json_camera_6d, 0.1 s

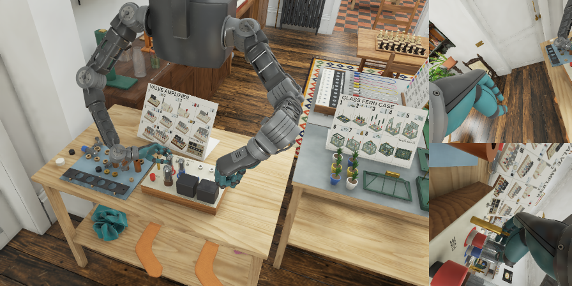R -211 75 1457, 90 42 -7, 34 -61 72, 22, tips 8 26 124, 24 62 125, 6 63 125, -10 43 55. L 36 114 883, -8 77 63, 98 -5 19, 4, tips 15 -33 124, 16 -61 125, 7 -43 74, -10 -40 66. Base. Camera 1936, 3 -77 -63
{"right": {"position": [-0.211, 0.075, 1.457], "rotation": [-0.258, 0.676, 0.691, 0.338, -0.606, 0.720], "gripper": 0.022, "thumb": [0.008, 0.026, 0.124], "index": [0.024, 0.062, 0.125], "middle": [0.006, 0.063, 0.125], "ring": [-0.010, 0.043, 0.055]}, "left": {"position": [0.036, 0.114, 0.883], "rotation": [-0.181, -0.635, 0.751, 0.980, -0.053, 0.192], "gripper": 0.004, "thumb": [0.015, -0.033, 0.124], "index": [0.016, -0.061, 0.125], "middle": [0.007, -0.043, 0.074], "ring": [-0.010, -0.040, 0.066]}, "base": [0.000, 0.000, 0.000]}

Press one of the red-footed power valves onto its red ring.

{"right": {"position": [-0.211, 0.075, 1.458], "rotation": [-0.258, 0.676, 0.690, 0.338, -0.606, 0.720], "gripper": 0.007, "thumb": [0.018, 0.065, 0.107], "index": [0.021, 0.043, 0.117], "middle": [0.005, 0.044, 0.116], "ring": [-0.010, 0.043, 0.056]}, "left": {"position": [0.037, 0.114, 0.883], "rotation": [-0.182, -0.635, 0.751, 0.980, -0.053, 0.192], "gripper": 0.005, "thumb": [0.015, -0.033, 0.124], "index": [0.015, -0.060, 0.125], "middle": [0.007, -0.043, 0.074], "ring": [-0.010, -0.040, 0.066]}, "base": [0.000, 0.000, 0.000]}
